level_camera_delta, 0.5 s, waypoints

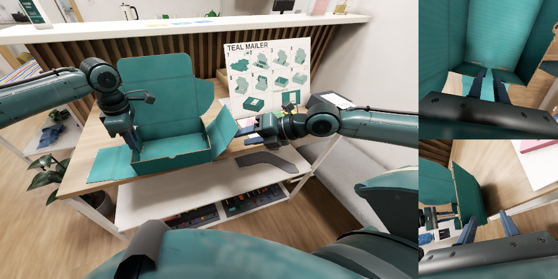R 106 337 356, -71 61 36, 69 71 14, 50. L -238 342 345, -1 100 2, 21 2 -98, 23. Base. Head -18 44. Camera 1237, 0 69 72, 100 0 0

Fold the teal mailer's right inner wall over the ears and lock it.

R421476489500500496501 L500516499498500500504
